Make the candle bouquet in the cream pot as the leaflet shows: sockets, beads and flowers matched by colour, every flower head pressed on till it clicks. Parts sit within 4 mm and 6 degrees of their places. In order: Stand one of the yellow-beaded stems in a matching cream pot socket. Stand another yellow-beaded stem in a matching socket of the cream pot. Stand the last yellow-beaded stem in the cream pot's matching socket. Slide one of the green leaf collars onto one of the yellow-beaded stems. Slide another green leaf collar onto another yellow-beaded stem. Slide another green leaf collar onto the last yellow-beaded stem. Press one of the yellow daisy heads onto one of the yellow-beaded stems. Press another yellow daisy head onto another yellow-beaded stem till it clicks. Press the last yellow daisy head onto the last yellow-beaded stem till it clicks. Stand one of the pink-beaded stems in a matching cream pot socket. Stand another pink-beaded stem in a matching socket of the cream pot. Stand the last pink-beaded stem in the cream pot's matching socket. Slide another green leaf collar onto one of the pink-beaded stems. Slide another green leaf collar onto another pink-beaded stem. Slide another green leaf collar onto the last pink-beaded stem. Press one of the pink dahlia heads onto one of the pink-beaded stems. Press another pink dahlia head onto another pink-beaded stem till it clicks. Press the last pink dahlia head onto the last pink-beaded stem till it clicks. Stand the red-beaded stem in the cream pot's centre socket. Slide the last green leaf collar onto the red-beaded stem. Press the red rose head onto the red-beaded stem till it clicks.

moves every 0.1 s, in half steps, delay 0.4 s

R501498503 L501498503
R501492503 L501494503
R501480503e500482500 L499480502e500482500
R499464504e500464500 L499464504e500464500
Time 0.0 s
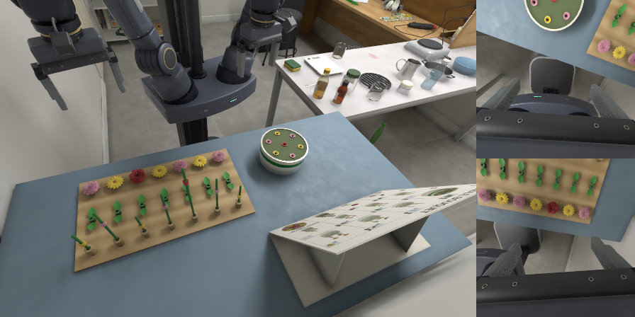C549 R425579359500600500419500441110e410521436 L518588416500600500419500441110e532521493

R499450504e500454500 L499450504e500454500
R500446504e500458500 L500448504e500456500
R501450503e500458500 L501452503e500458500
R501456503e500458500 L501456503e500458500
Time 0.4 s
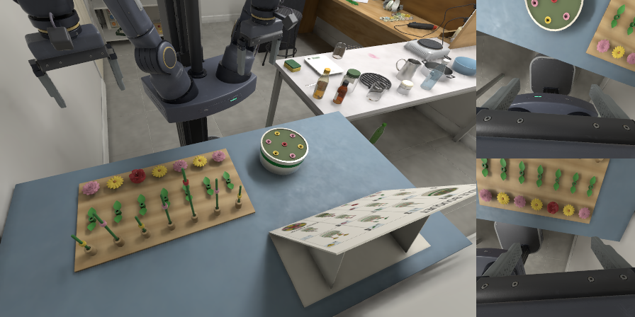C549 R425576359500600500419500441110e410520436 L518585416500600500419500441110e532520493

R499466502e500458500 L501466503e500458500
R501478503e500468500 L501480503e501468498
Re500486500
hold
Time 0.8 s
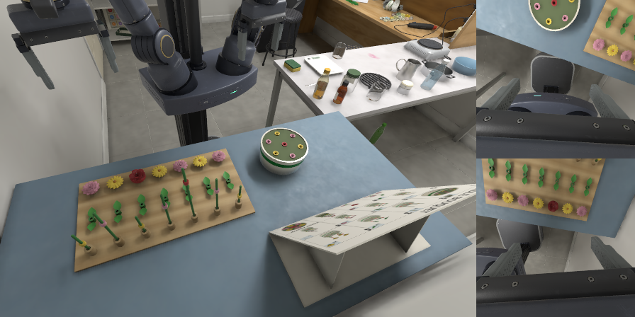C549 R425565359500600500419500441110e410510436 L518574416500600500419500441110e532510493

hold
L499496504
R500498504500500500460
R509502504500498500460 L502498507
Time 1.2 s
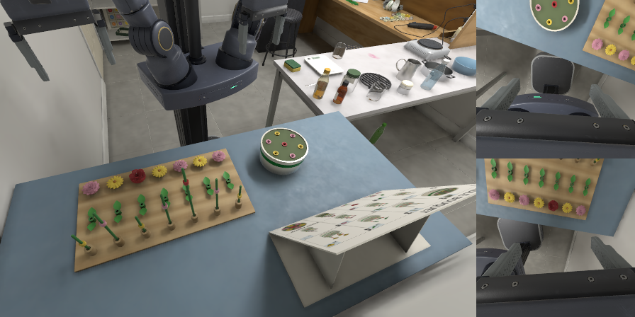C549 R425562359500600500419500441110e410504436 L519571416500600500419500441110e532503493

R522510500500496500460 L505500510
R545522494500494500460 L511500517
R570534491500490500460 L516498526
R586542489498486499460 L521498534
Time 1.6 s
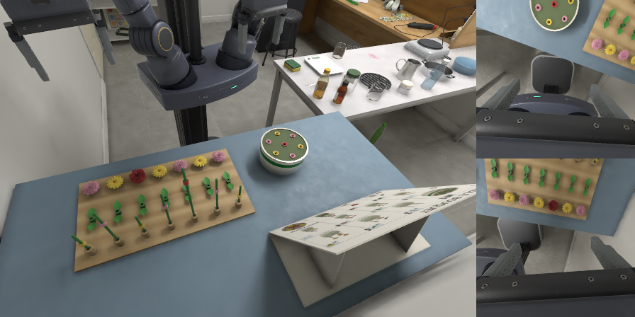C549 R425562359500600500419500441108e410504436 L518571416500600500419500441110e532504493

R593546487498486499463 L523498539
R595548488500486500500e502522434 L527498545
R595546488500486500500e511526429 L530498550
R598546487498486499500 L534498556
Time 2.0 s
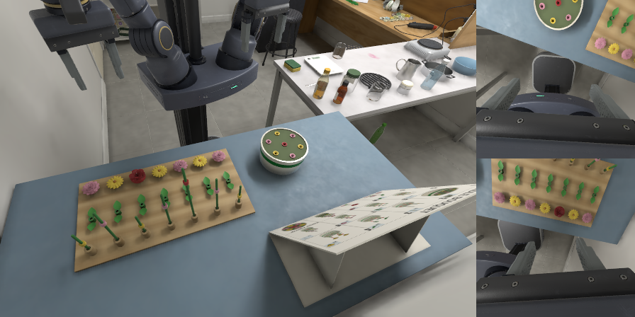C549 R437568357500600501423500436056e408506431 L521571420500600500419500441110e533503496

R596548486498486499500 L535498559
R594546485498484499500 L535498559
R596548486498484499500 L534500561
R596548486500486500500 L537500560
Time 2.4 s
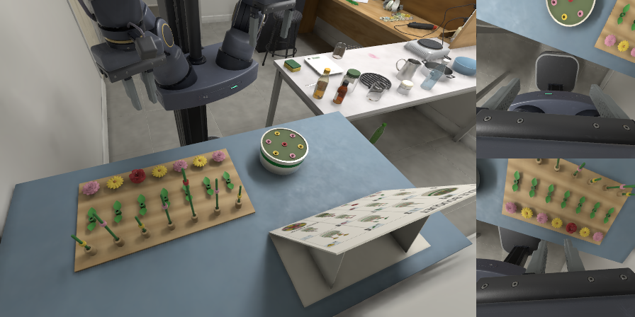C549 R457579354500600500430500428026e409511417 L527571429500600500419500441110e535502505

R596548486501486498500 L535498559
R595550483499486497500 L534498556
R592552480498484499500 L533498554
R581554468498484499500 L530498550
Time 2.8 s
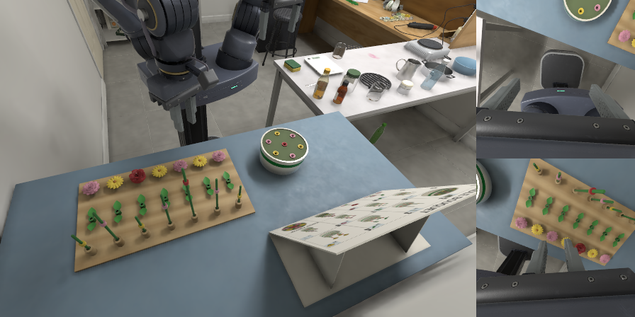C549 R477589351500600500439500421026e416518401 L534571441500600500419500441110e537503518

R570558452498486499500 L526500544
R551566451498486499500e556568455 L520500538
R535576460498486499500 L517498533
R516568476499488497500 L514498525
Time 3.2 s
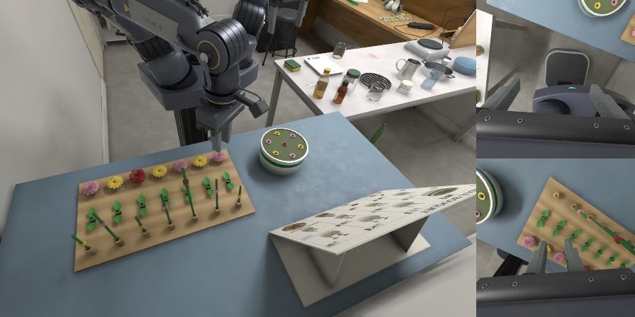C549 R498601346500600500448500414026e430528388 L542571453500600500419500441110e537505530

R504546491499492497500 L509498516
R497524497 L503498510
R497508501
R497500501500500500500
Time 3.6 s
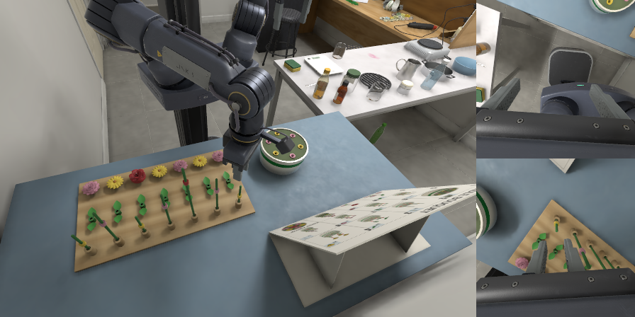C549 R509616337499600500457500410026e443542379 L546571460500600500419500441110e536507538

L499500502
hold
R499498502
hold
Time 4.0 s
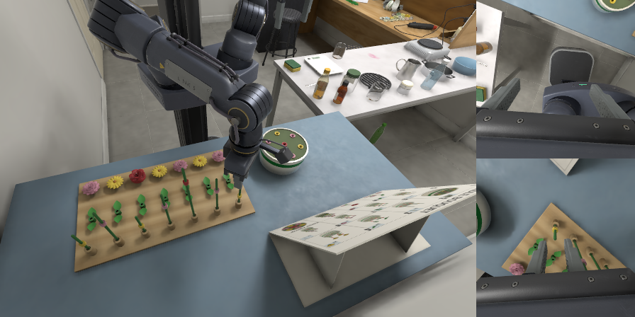C549 R509621336500600500460500409026e443545377 L547571462500600500419500441110e536507539

R499496504 L497498503
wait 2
L499498504
hold
R499502502
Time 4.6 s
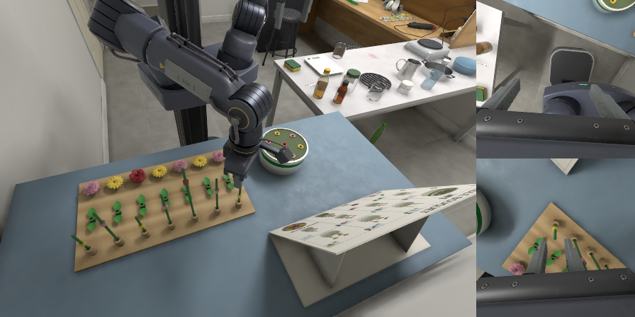C549 R508620336500600500460500409026e443545377 L547571462500600500419500441110e536507539

R499514502
R499530502
R499546502
R499550502
R499542502
R500528500498500499474
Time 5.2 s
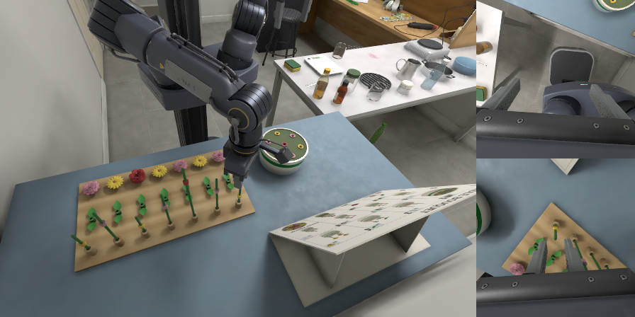C549 R509622336500600500460500409026e443546377 L547571462500600500419500441110e536508540

R499514502
R499504502500500500500
L499500502
R499500502
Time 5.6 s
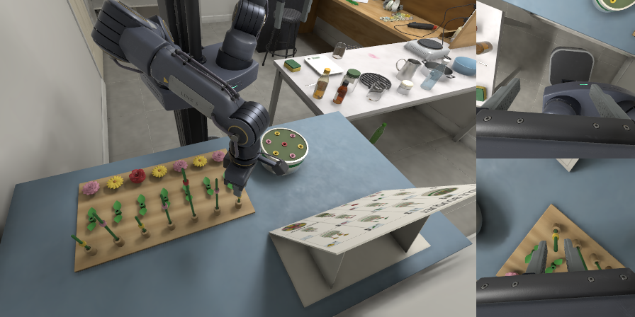C549 R509632336500600500460500409026e444550375 L547571462500600500419500441110e536508540

hold
hold
hold
hold
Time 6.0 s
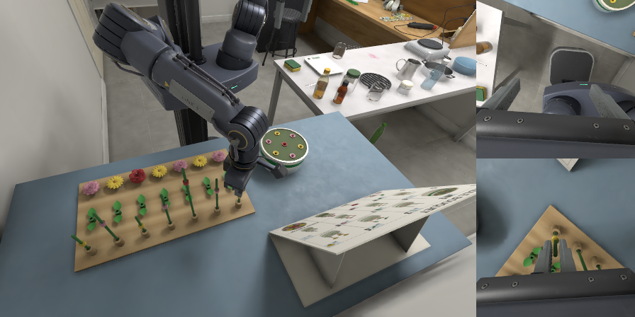C549 R509634336500600500459500409006e445551375 L547571462500600500419500441110e536508540

R497484501
R499466502
R501448503
R504438506e496480509
R518426520e506476513
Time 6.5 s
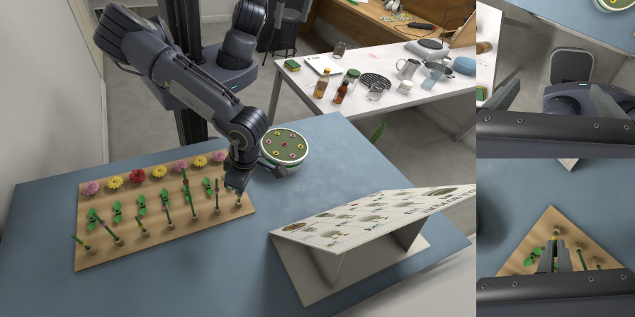C549 R509634336500600500459500409005e445551375 L547571462500600500419500441110e536508540

R536422535e519472518
R557442557
R573462572
R580480576
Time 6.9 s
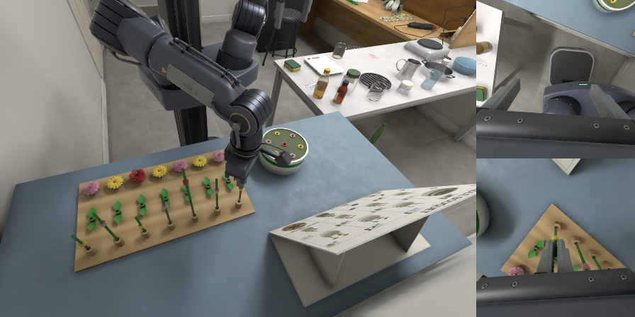C549 R510622337500600500459500409005e444546377 L547571462500600500419500441110e536507540

R581484577
R581484579e561502520
R581484579e562506522
R581484579e567508526
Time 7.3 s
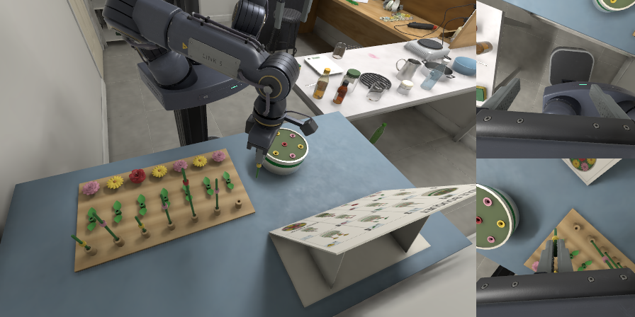C549 R523611349500600500460500409005e450541381 L547571462500600500419500441110e536507540

R581484577e569510531
R578486576
R572486569
R552490553
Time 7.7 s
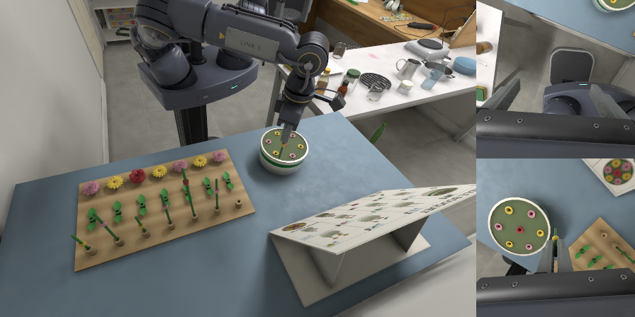C549 R540608366500600500459500409005e463541386 L547571462500600500419500441110e536508540

R532492534
R513496516
hold
hold
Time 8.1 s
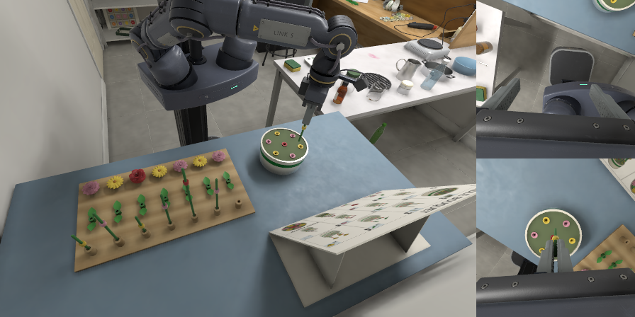C549 R557605381500600500459500409005e478543393 L547571462500600500419500441110e536508540

hold
hold
hold
R496498499
hold
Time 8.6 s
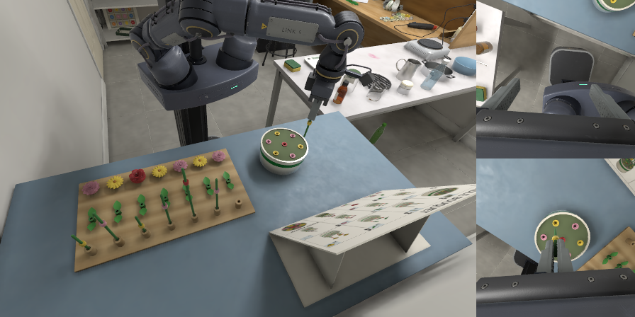C549 R560605384500600500459500409005e482543396 L547571462500600500419500441110e536508540

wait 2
R497512501
R497528501
R497542501
R497546501
R497540501
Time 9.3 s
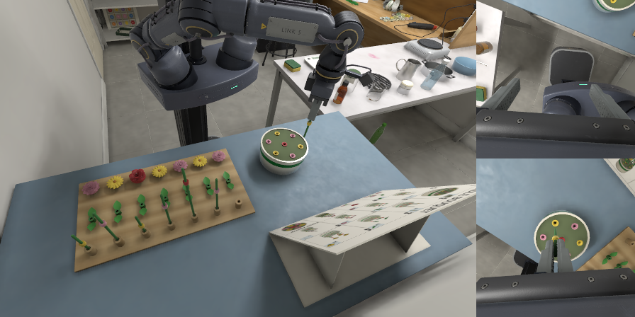C549 R559605384500600500459500409005e482543396 L547571462500600500419500441110e536508540

R497530501
R497530501
R497536501e501522487
R498536499e504520491
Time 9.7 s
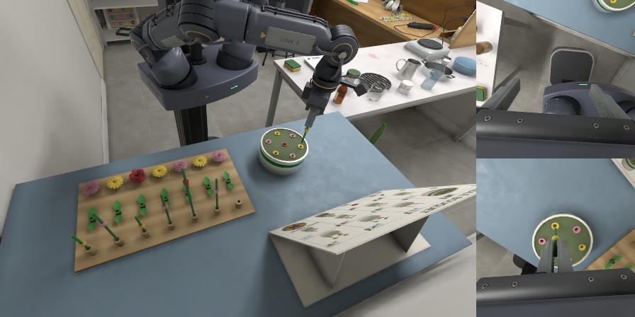C549 R559613384500600500459500409005e482546395 L547571462500600500419500441110e536508540

R497530501e502514494
R497516501
hold
hold
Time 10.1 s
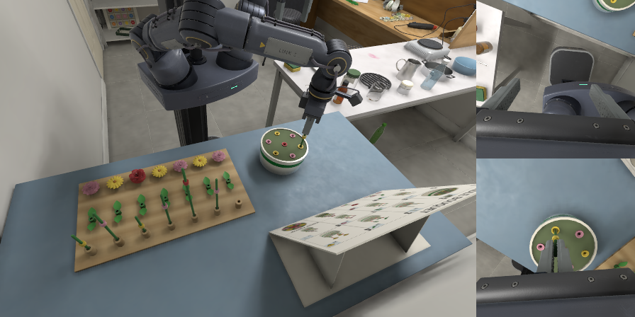C549 R559620384500600500460500409005e482549393 L547571462500600500419500441110e536508540

R497500501498500499521
hold
hold
R498500499
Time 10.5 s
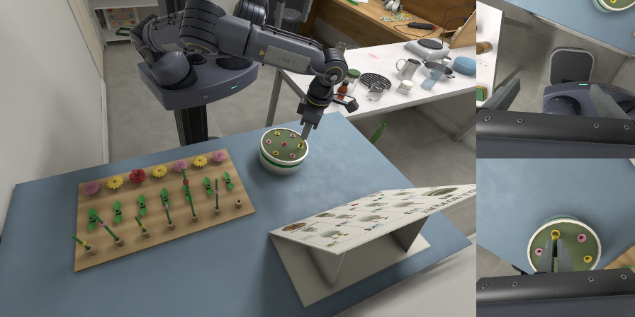C549 R559624384500600500459500409005e483551392 L547571462500600500419500441110e536508540

hold
hold
R497490501
R497476501
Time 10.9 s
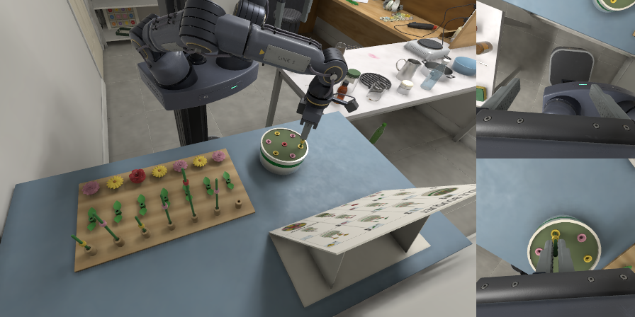C549 R559625384500600499459499409015e483550392 L547571462500600500419500441110e536508540

R499460502
R499444502
R490428498
R478414491
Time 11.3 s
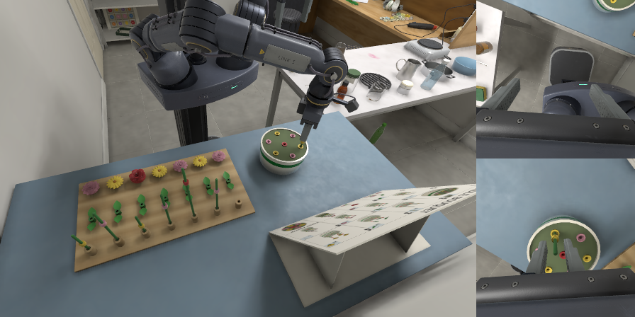C549 R559624384500600499459499409026e483550392 L547571462500600500419500441110e536508540

R457418479
R431444467e439466480
R412472455502500501500e420472469
R401496451e414476468
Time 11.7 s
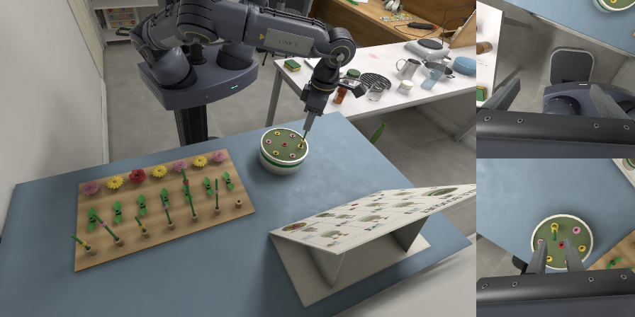C549 R558611384500600499460499409026e481545394 L547571462500600500419500441110e536508540

R399510450e411480474
R401514452e416484480
R399514450e418484485
R401514451e422488491
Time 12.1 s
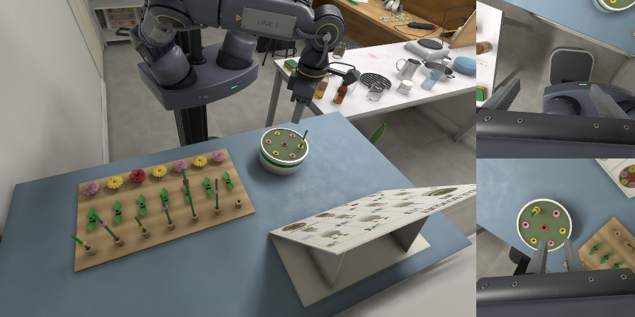C549 R544600375501600500460500409026e469537391 L547571462500600500419500441110e536507540

R401516451e425490494
R401516452e427492499
R399514452e430492503
R399514450e434494504
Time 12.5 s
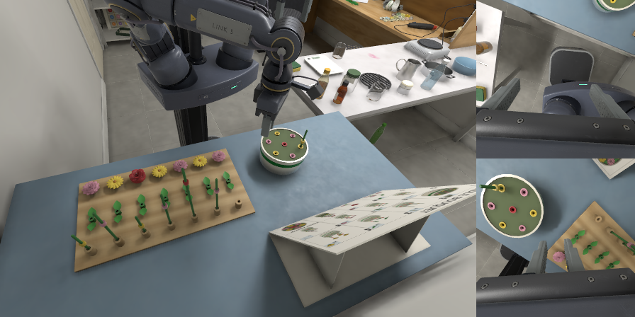C549 R522604364501600500460500408026e450533386 L547571462500600500419500441110e536507540

R403514451e440498504
R399514450e442500505
R399514452
R403514451
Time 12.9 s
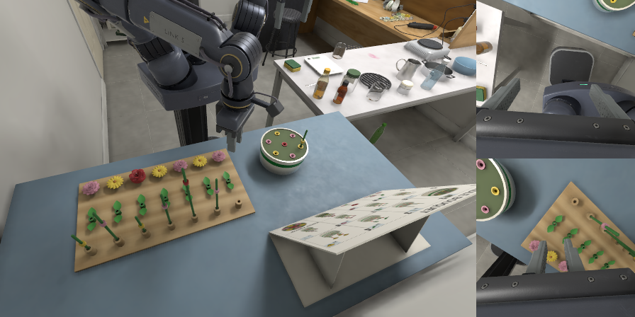C549 R501607353501600500460500408026e433531386 L547571462500600500419500441110e536508540

R401516451
R401514451
R403516447e460518497
R409518441e468528489
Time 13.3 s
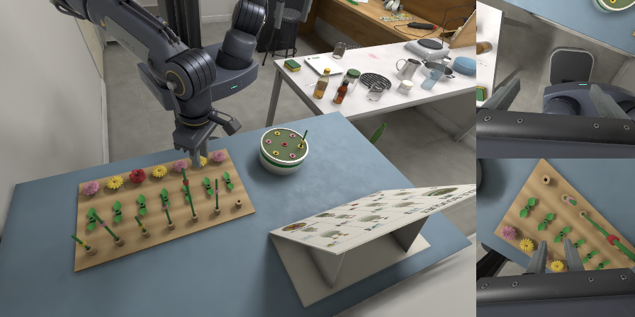C549 R480611342501600500460500408026e421530387 L547571462500600500419500441110e536507540

R423522433e480536479
R439524425
R456522431
R477516450
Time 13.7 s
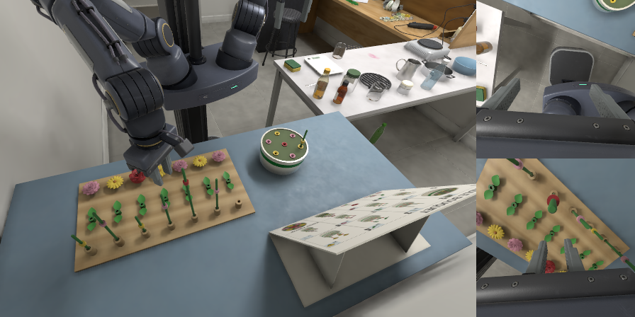C549 R459615330501600500460500408026e411532388 L547571462500600500419500441110e536507540

R491506473
R497500490
R500498500
hold
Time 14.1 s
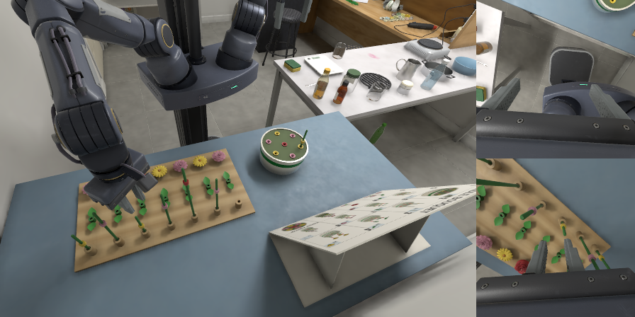C549 R447620315501600500460501408026e409541382 L547571462500600500419500441110e536507540

hold
hold
hold
R503496503
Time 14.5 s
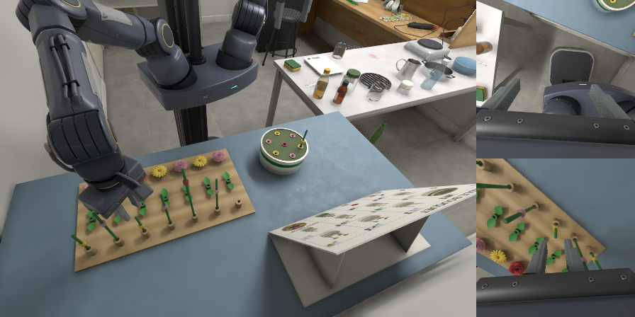C549 R447620313500600500460500409026e411544380 L547571462500600500419500441110e536507540

hold
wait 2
R501512503
R500528500
R500544500
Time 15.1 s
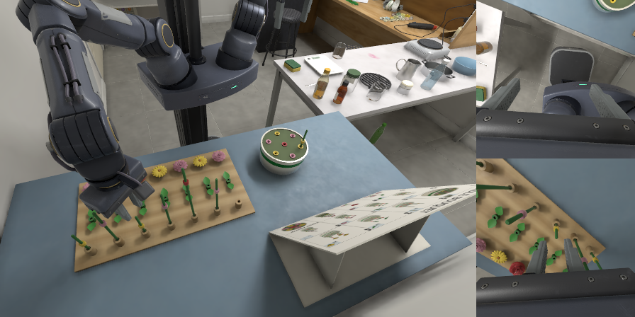C549 R447620313500600500460500409026e411544380 L547571462500600500419500441110e536507540

R500552500
R500544500
R499530502500500500474
R499514502
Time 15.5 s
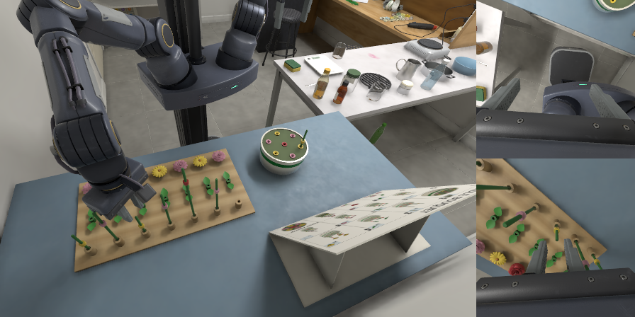C549 R447623313500600500460500409026e411545380 L547571462500600500419500441110e536507540

R499506504
hold
hold
hold
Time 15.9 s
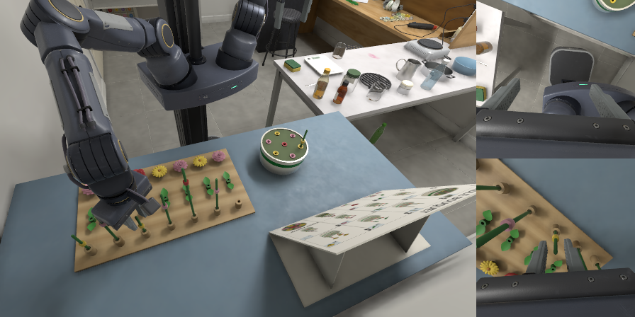C549 R447633312500600500460500409026e411549377 L547571462500600500419500441110e536507540

hold
hold
hold
R501482503
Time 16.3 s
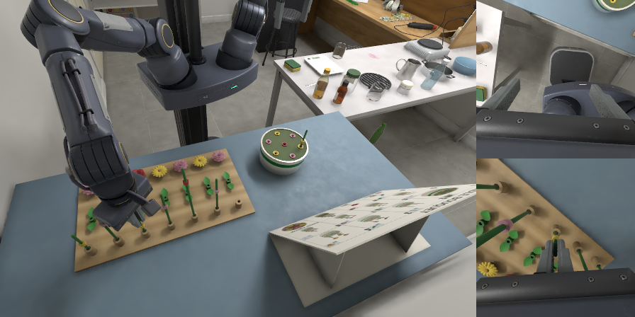C549 R447634312500600500460500409006e411549377 L547571462500600500419500441110e536507540

R501466503
R501448503e498484510
R502438507e497478514
R504434529e491462524
R509438555
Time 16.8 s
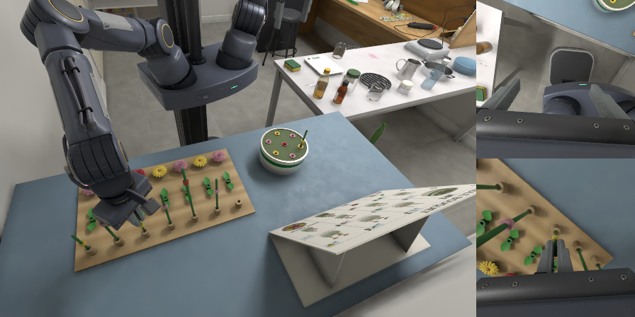C549 R447632312500600500460500409005e411549378 L547571462500600500419500441110e536507540

R524456580
R543472592
R564484588
R580488576
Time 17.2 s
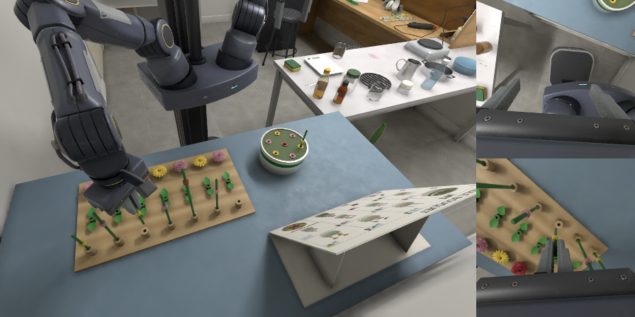C549 R448619316500600500460500408005e410543381 L547571462500600500419500441110e536508540

R589490574e526482506
R592488573e530488501
R590488572e534488501
R588488571e539490498
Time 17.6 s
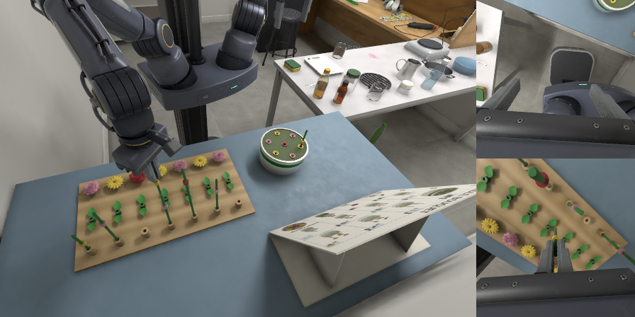C549 R458614334500600499460500409005e409531390 L547571462500600500419500441110e536508539

R586488570e543494495
R588488571e548496493
R590488572e552498493
R590490572e557502492
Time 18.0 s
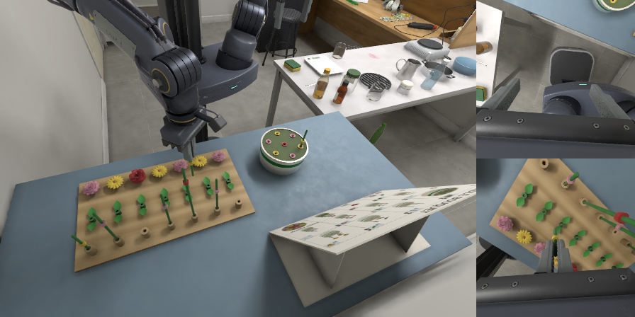C549 R478612349500600500460500409005e416528391 L547571462500600500419500441110e536508539

R588490571e560504494
R586490570e564506495
R588488571e570508497
R587488568e574510499
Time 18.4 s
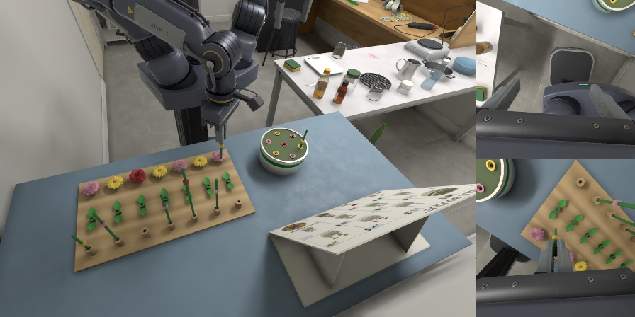C549 R497610364500600500460500409005e425526390 L547571462500600500419500441110e536507539

R590488572e578510503
R587490568e578512509
R585490568e578514514
R577490562e575514517
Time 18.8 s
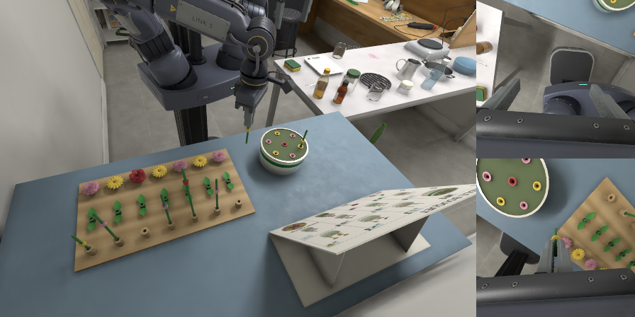C549 R516607379500600500460500409005e439527389 L547571462500600500419500441110e536508540

R558492549e557510514
R535496531
R516496515
hold
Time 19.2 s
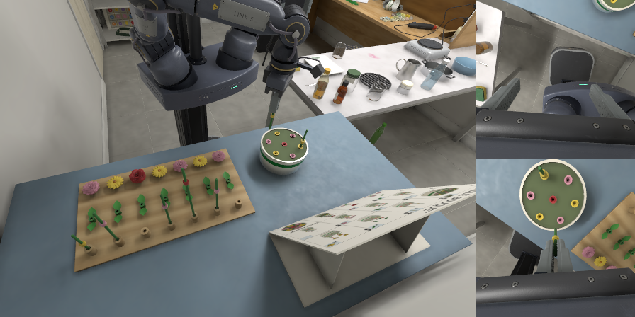C549 R535605394500600500460500409005e456530391 L547571462500600500419500441110e536508540

hold
hold
hold
hold
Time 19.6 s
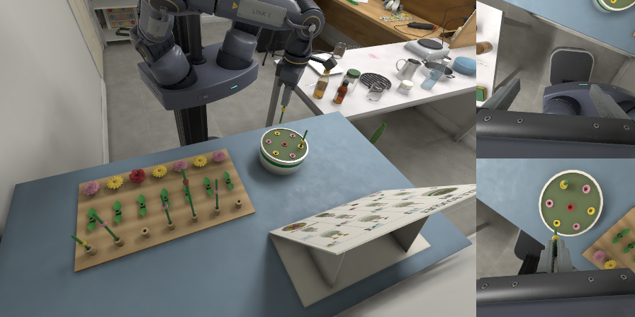C549 R542605399500600500460500409005e465531394 L547571462500600500419500441110e536507540

R496500500
R494500500
hold
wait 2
R498512499
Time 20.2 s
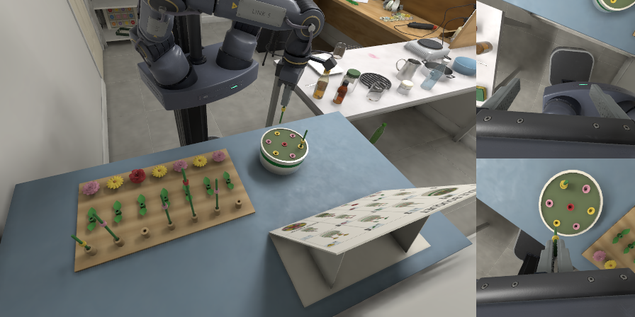C549 R541605399500600500460500408005e465531394 L547571462500600500419500441110e536507540

R498528499
R498540499
R498544499498500499500
R498540499
R497532501
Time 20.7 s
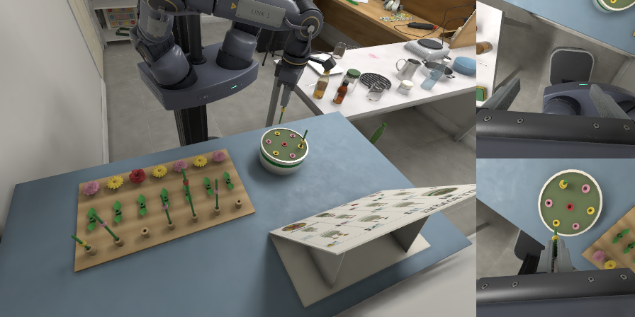C549 R541606399500600500460500408005e464531393 L547571462500600500419500441110e536507540

R496532500
R498536499
R498536499
R497530501e504518489
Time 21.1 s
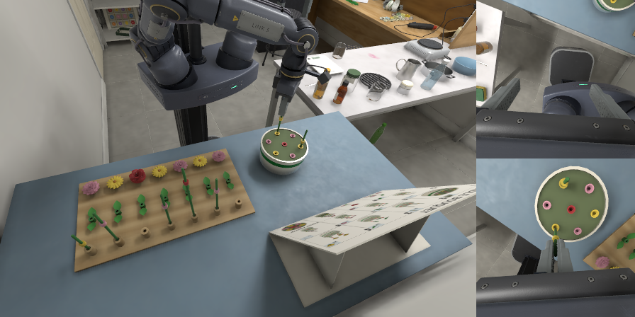C549 R541615399500600499460500408005e466534392 L547571462500600500419500441110e536507540

R497516501
hold
hold
R497500501500500500521
